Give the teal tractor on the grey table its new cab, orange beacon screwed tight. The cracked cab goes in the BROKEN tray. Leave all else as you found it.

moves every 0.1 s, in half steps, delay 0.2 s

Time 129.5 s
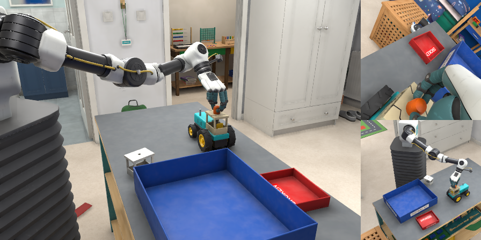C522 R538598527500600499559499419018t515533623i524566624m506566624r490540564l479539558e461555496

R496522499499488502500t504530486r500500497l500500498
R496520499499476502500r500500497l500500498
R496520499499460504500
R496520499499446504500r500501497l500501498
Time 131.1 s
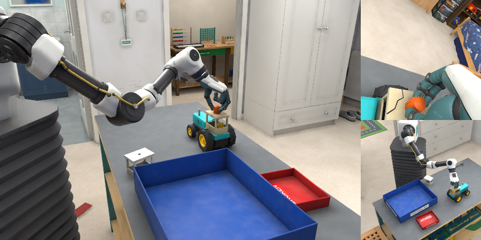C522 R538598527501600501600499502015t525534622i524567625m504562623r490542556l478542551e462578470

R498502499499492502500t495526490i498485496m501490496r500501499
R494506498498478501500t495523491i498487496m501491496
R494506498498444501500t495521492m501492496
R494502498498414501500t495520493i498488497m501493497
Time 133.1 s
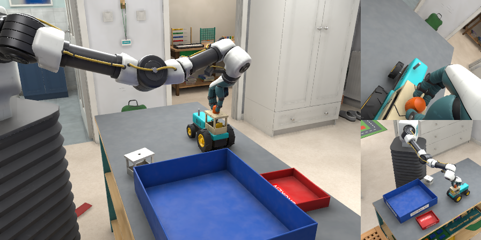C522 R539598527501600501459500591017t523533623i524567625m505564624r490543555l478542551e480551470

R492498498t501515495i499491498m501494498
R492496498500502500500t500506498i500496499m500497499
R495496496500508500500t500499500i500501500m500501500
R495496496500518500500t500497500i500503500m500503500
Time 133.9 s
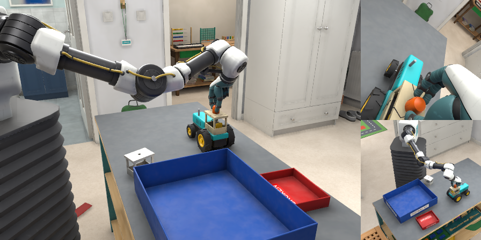C522 R539598526500600500475501597024t523529623i524571625m505567624r490543555l478542551e480557464

R494496500500576500500t495496501m501502501r500499503l500499502
R494496500502584499500t494495501i500499500r500498507l501498505
R493496502502590499500t495496501m501502501l501499503
R496498501500596500500t497498500r500499503l501498505
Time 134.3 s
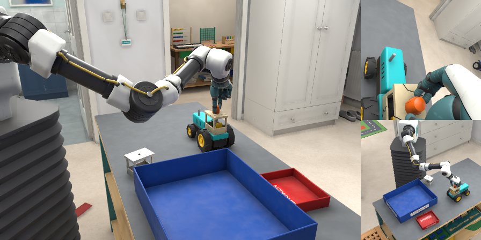C522 R538598526500600499533501595030t519525624i523571625m506570625r490541559l478541553e477568448

R498496501500600500500t498499500r500500502l500499504
R498496501500608500500r500500502
R498496501500614500500
R496498501500616500500r500500502l501500501
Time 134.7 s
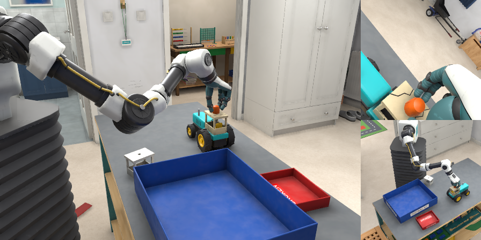C522 R538598526500600500581500559032t516523624i523571625m506570625r490540563l478539558e471575452

R495498503498616499500r500500502
R495498503498612501500
R496496501498604501500
R496496499498588499500
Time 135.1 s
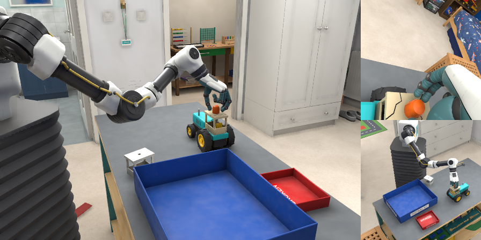C522 R538598527500600501596500472032t516523624i523571625m506570625r490540566l479539559e460575478

R496496499498572499500
R498496499500564500500
R496494501500544500500
hold
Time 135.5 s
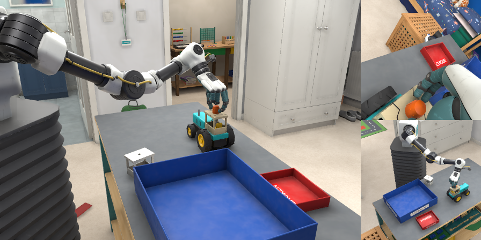C522 R538598527500600500566500425032t516523624i523571625m506570625r490540566l479539559e460560493

R497496497500504500500
hold
hold
R494498500t499503500i500497500m500497500
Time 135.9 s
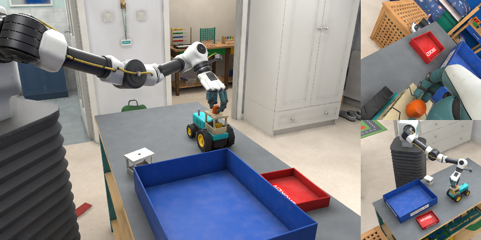C522 R538598527500600500559500420032t516523624i523571625m506570625r490540566l479539559e461556495

R491498502t499505500i500495500m500495500
hold
R494496498500498500500t500504500i500495500m500495500
R496498499500492500500t500504500i500495500m500495500
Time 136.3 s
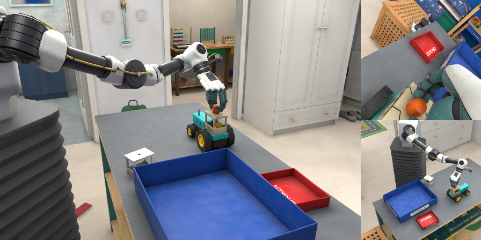C522 R537598528500600500560500420026t515526624i524567625m506567625r490540566l479539559e460557495

R497498497500482500500t500501500i501500500
R497498497500460500500t501507498i500497499m500498499r500500499
R497500497500440500500t501516495i499494497m500496497r500500497l500500498
R497498497500426500500t501521493i498490497m500493496l501500497
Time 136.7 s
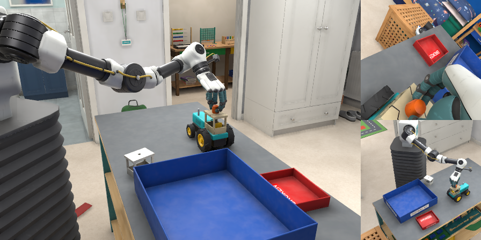C522 R537598528500600500571500429021t515528624i524565625m506563625r490540566l479539559e460563492

R497498497500412500500r500500497
R497496497500396500500i498489497m500491497r500500497l501501497
R497496497500388500500
R497496497500386500500r500500497l500500498
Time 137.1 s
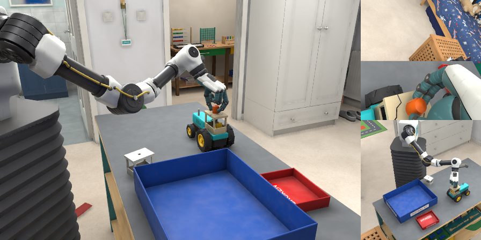C522 R537598527500600500596500473018t515530623i524565625m506563624r490540562l479539557e459574481

R497496497500384500500r500501497l500500498
R497496497500384500500
R496496499501394502500r500501497l500501498
R498496499501400502500
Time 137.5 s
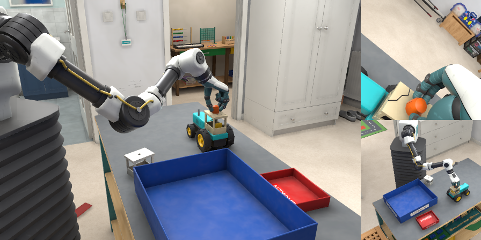C522 R537598527501600499585500552018t515530624i524565625m506563625r490541559l479540554e466578459

R501496498501406502500
R501496498501410502500r500501499l500501499
R501496498499412502500
R501496498500426500500
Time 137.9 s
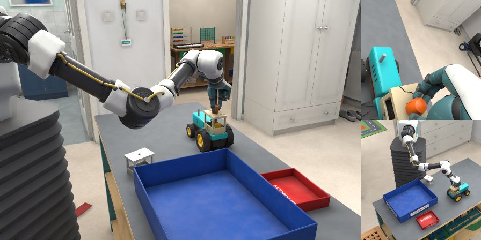C522 R537598527500600499523501597018t515530624i524565625m506563625r490542557l478541552e477568450

R498496499502438501500
R499496498502448501500
R498496499500450500500
R498496499500458500500
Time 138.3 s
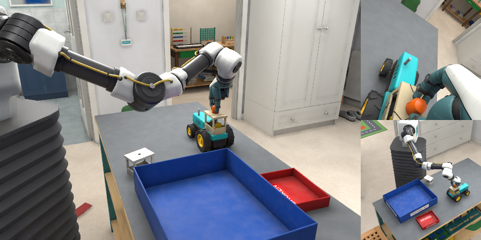C522 R538598527500600500477500597018t515530624i524565625m506563625r490542556l478541552e480559462

R494496500500476500500
hold
hold
R495492495t500515496i499492498m500493498r499501499
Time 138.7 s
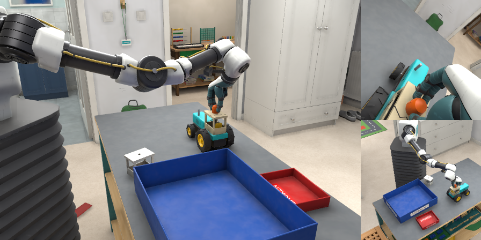C522 R538598527500600500458500591018t515530624i524564625m506563625r490542556l478541552e480551470

R497488497t500506498i500497499m500497499r500501500
R496488499501508498500t500499500i500501500m500501500r500499500
R496490501501518498500t500497500i500503500m500503500r500499500
R495494496501538498500t500496500i499505500m500505500
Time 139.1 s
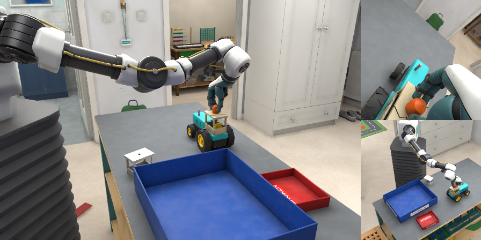C522 R538598527500600500459500591020t515529624i524565625m506564625r490543556l478541551e480551470

R495494495500554500500
R493496496500562500500
R494496498500572500500t500498500i500501500m500502500r500499504l500499503
R494498500502582501500l500499504
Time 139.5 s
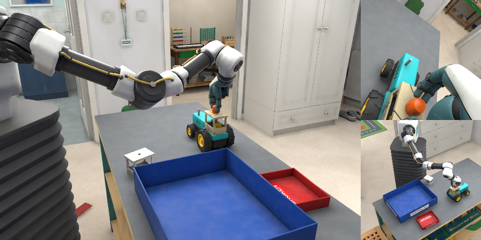C522 R538597526500600499487501599028t515525624i523570625m506568625r490542556l478541551e480560460

R496496501502588501500m500502500l500499503
R496496501502594501500t500499500r500500505l501498503
R495496503500598500500l501499504
R495498503500604500500r500500504
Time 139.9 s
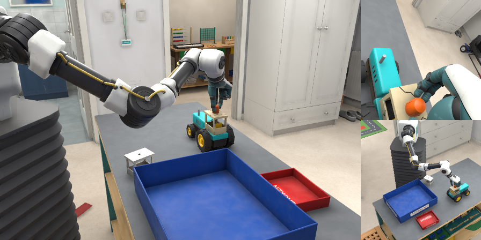C522 R538597527500600500552500586031t515524624i523570625m506571625r490541561l478540555e475571448

R496496501500610500500
R496498501500614500500t500499501r500500502l500500501
R498498501498614499500
R498498501498616499500
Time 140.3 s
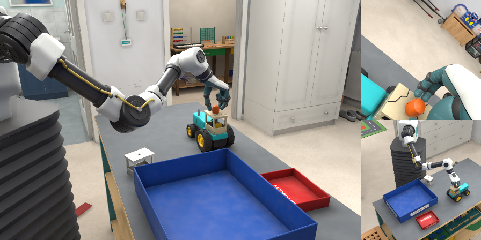C522 R537597527500600501594500535032t515524624i523570625m506571625r490541565l479539559e467578458

R496496501498614501500
R496496501498602501500
R496496501498584501500
R496496501498572499500
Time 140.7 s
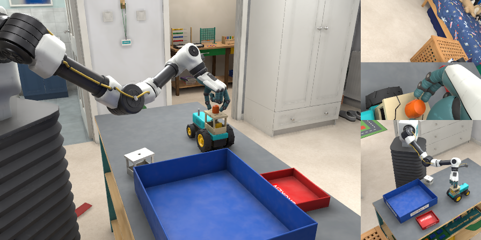C522 R537597527500600501590500457033t514523625i523570625m506571625r490541566l478539559e460574480

R496494499500558500500
R496496499500532500500
R497496497
hold
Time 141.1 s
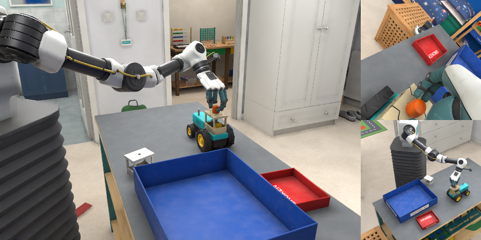C522 R537597528500600500561500421033t514523625i523570625m506571625r490541566l478539559e460559494

R496494499500500500500
R496496499
hold
Rt501506500i500496500m500495500
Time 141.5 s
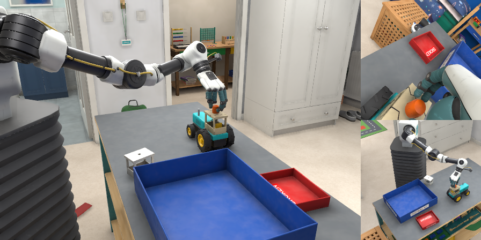C522 R537597528500600500560500420033t514523625i523570625m506571625r490541566l478539559e460557496

R496498499
R494500498t500506500i500496500m500495500
Rt500505500i500495500m500495500
R496498499500498500500t500500499
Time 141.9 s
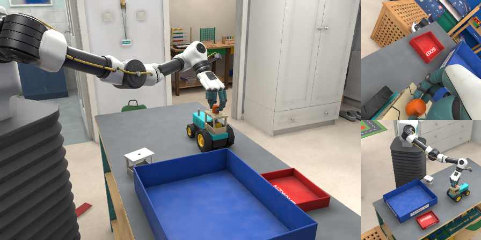C522 R537598528500600500560500420023t515528625i524567625m506566625r490541566l478539559e460557495

R496498499500490500500t500507498i500498499m500498499
R496500499500474500500t501515495i499495498m500495497r500500497l501500498
R497500497500452500500t502524492i499492497m500493496
R497498497500434500500t501521493m500492497r500500497l501501497
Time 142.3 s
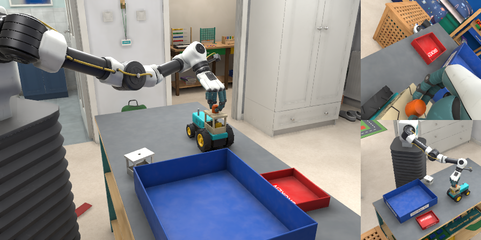C522 R537598528500600500564500423021t516528624i524565625m506564625r490541566l478539559e460558495

R497498495500418500500i499490497r500500497
R497498497500402500500m499491497r500500497l501500498
R497498497500392500500r500500497l500500498
R497498497500388500500
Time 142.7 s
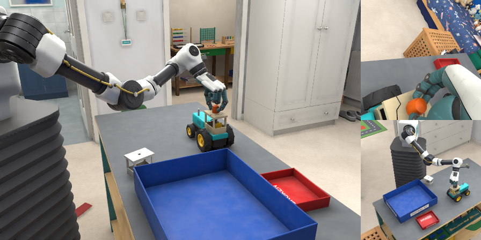C522 R537598527500600500596500472019t516531624i524565625m506565625r490541561l479540556e459575479

R497498497500384500500m500491497r500500497l500500498
R497498497500384500500
R497498497501388502500r500501497l500501498
R496498499501394502500
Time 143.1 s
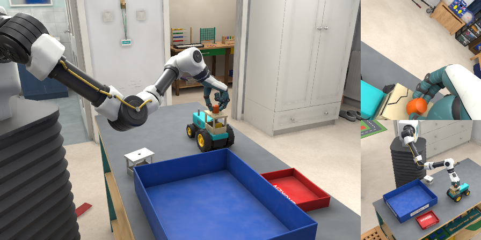C522 R537598527501600499591500542018t516531624i524565625m505565625r490540559l479540554e465579462

R498498499501400502500
R499498498501404502500r499501499l500501499
R499498498499408502500
R499498498500418500500
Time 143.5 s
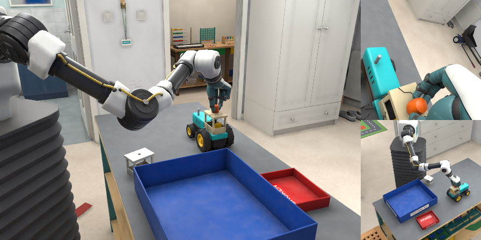C522 R537598527500600499531501595018t515531624i524565625m506565625r490541557l478541552e476569449

R498498499502430501500
R499498498502442501500
R498498499500446500500
R498496499498452499500
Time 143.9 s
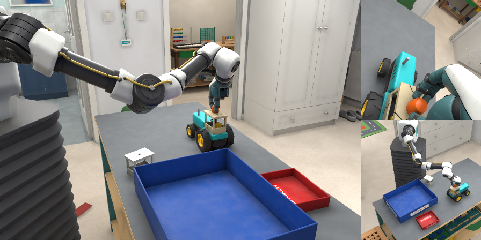C522 R537598527500600500485500599018t515531624i524565625m506565625r490542556l478542551e479562457

R496496499500470500500
hold
hold
Rt501518494r500501499
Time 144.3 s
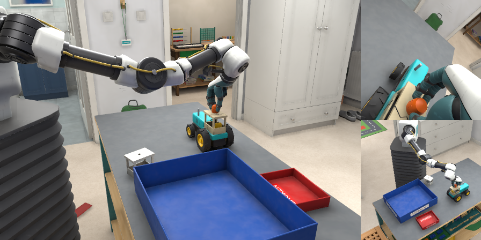C522 R537598527500600500458500591018t516531624i524565625m506564625r490542556l478542551e480552470

R496494499498500499500t500509498i499496499m500496499r500501500
R496490499t500499500i500501500m500501500r500499500
R496490499501508498500t500498500i500503500m500502500r500499500
R497492497501520498500t500496500i500504500m500504500
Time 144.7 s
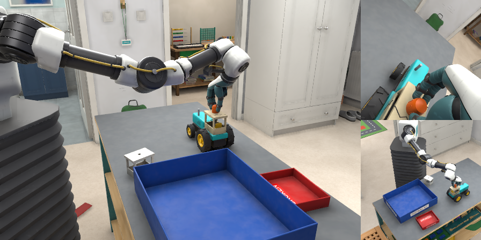C522 R538597527500600499458500591020t516530624i525565625m505565625r490542556l478542551e480551471

R495494496500538500500i500504500m500504500
R495494496500554500500t500497500
R494496498500564500500t500497500i500501500r500499504l500500502
R494496498500570500500t500497500i499500500r500499503l500499503
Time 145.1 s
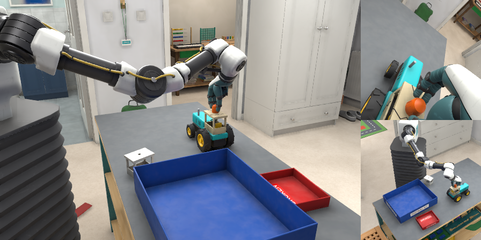C522 R538597527500600499476501597028t515526624i525570625m506569625r490541556l478542551e480557464

R494496500502580501500m501501500r500499507
R494496500502590499500l501498505
R496498501501598498500l500499503
R496498501500600500500r500500502l500500503
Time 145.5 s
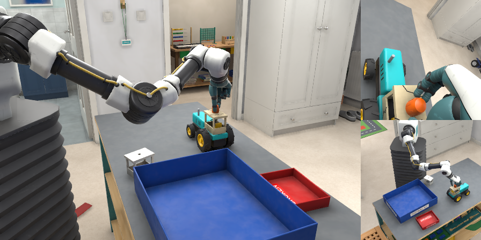C522 R537597527500600499529501596031t515524624i524570625m506570625r490540561l478541554e477567450

R495498503500606500500i500501500r500500502l500500502
R498496501500612500500r500500502
R497496503500616500500
R498496501500616500500l501500501
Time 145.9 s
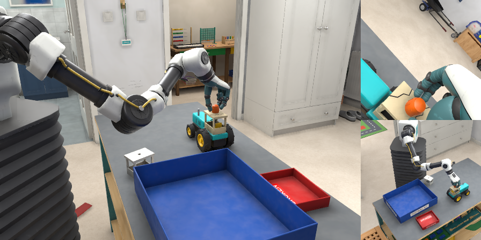C522 R537597527500600500590500543032t515523624i524571625m507571625r490540565l478540558e467578458

R496498501498614499500
R496498501498614501500
R495496503498600501500
R496494501498582499500
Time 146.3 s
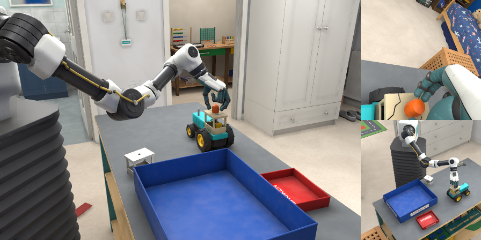C522 R537597527500600501593500464032t515523624i524571625m507571625r490540566l479540559e459574481

R496496499498570499500l500499500
R496496499500556500500
R496494499500530500500
hold
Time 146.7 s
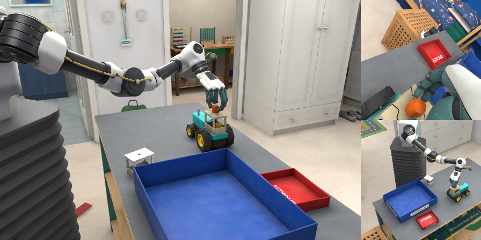C522 R537597528501600500566499425032t515523624i524571625m507571625r490540566l479539559e460562492

hold
hold
R496498499t500504500i500491500m500495500
R494500500
Ri500496500m500495500
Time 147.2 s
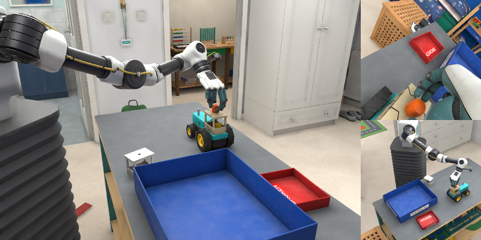C522 R537597528501600500560500420032t515523624i524571625m507571625r490540566l479539559e460557495

Rt500503500i500501500m500495500
Ri500499500m500499500
Rt500509498i499494499m500497498r500501498l500501498
R497498497500492500500t500508498i499494499r500500497l501500497
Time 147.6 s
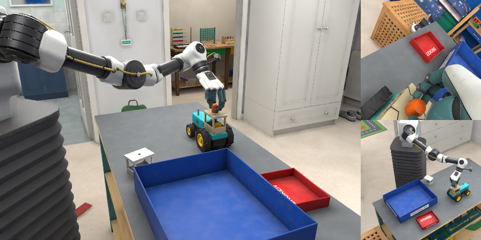C522 R537597528500600500560500420023t515527624i524566625m507565625r490540566l479539559e460557496

R497498497500482500500t500509497m499496498l501501497
R497498497500458500500t501511497i499494498m499496498r500500497l501501497
R497498497500438500500t501513497i499492498m500495499r500500497
R497498497500424500500t501513496m500494498l500500498
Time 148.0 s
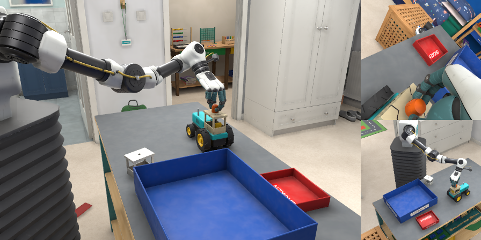C522 R537598528500600500571500430020t516529624i524565625m506564624r490540563l479540556e459563492

R497500497500408500500t501515495i499490497m500494498r500500497l500500498
R497500497500394500500t501517494m500493497l500500498
R497498497500386500500i498489497r500501497l500501498
R497498497499386502500t501518494i498488496m500491497l500501498
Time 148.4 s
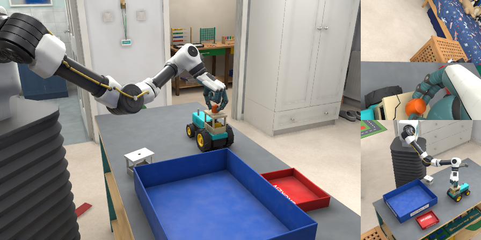C522 R537598528501600500597499475019t516530623i524565625m506564624r490540560l479540554e459574481

R497498497499384502500t500518495r500501498
R497498497499386502500
R497498497502390501500
R496498499501396502500i498488497m499492497r499501499l500501499
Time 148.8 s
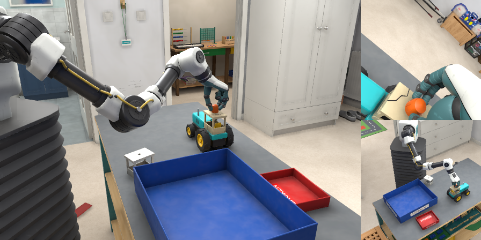C522 R537598527500600499584500554019t515530623i524564625m506563624r490541557l478541552e466578459

R496498499501402502500
R498498499501408502500
R501498498501414502500
R501498498500426500500t503519494r500501500
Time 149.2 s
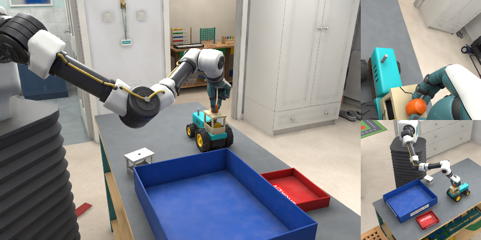C522 R537597527500600499520501598018t514530624i524563625m506563624r490542556l478542551e477567450

R500498500500438500500
R498498499500446500500
R498498499500448500500
R498498499500464500500
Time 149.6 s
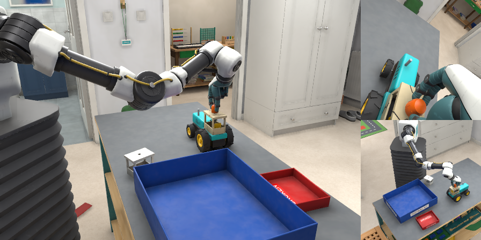C522 R537597527500600499478501598018t515529624i524563625m506563624r490543556l478542551e479561459

R496498499500484500500
hold
hold
R497494497t501511497i498493498m500496499
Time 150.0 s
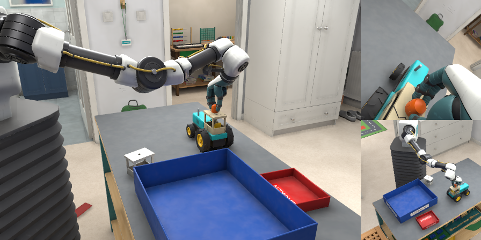C522 R537597527500600500458500591018t515529624i524563626m506563624r490543556l478542551e480552470

R497490497t500501500i500499500m500499500
R497490497500508500500t500498500i500502500m500502500
R497492497501520498500t500496500i500504500m500504500
R497494497501540498500t500495500i500507500m500506500r500499502l500499501
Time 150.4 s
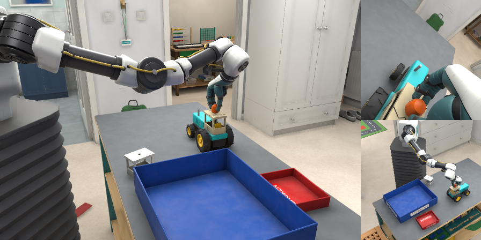C522 R537597527500600499459500591021t515528624i524564626m506563625r490543556l478542551e480552470

R495494496500556500500t500495500m500506500l500498504
R494496498500564500500t500497500r500498506l501497504
R494496500500572500500t500499500i499501499m501502500r500499504l501498505
R494496500502582501500
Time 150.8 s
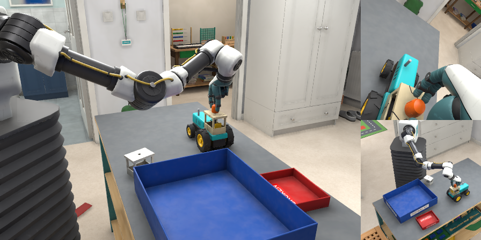C522 R537596527500600499488501599032t515523624i525571626m506570625r490542558l478541553e479561459

R494496500502592499500r500500502
R496496501501598498500r500500502l500500502
R495496503500602500500r500500502
R495498503500608500500r500500502
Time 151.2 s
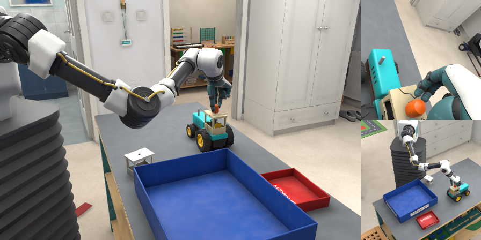C522 R537596527501600500546500589033t515522624i524571625m506571625r490541562l478539557e476569448

R498498501500612500500r500500502l501500502
R498498501500614500500
R498496501500614500500r500500502
R496498501498616499500
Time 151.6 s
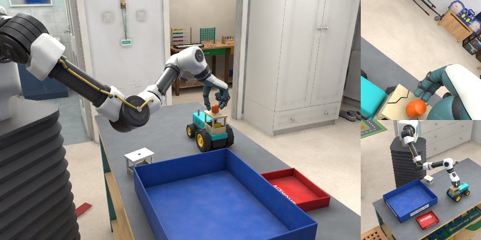C522 R537596527500600501598500522033t515522624i523571625m507571625r490541565l479539559e464579465

R496496501498614501500
R495496503498600501500
R496494501498580499500
R496496499498570499500
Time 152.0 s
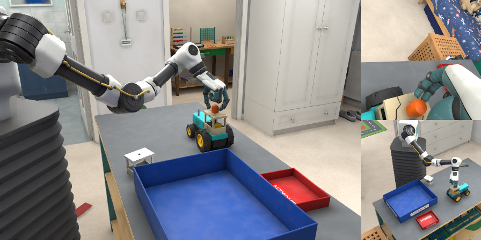C522 R537596528500600501589500454033t515522624i523571625m507571625r490541566l479539560e459573482

R496496499500554500500
R496496499500528500500
hold
hold
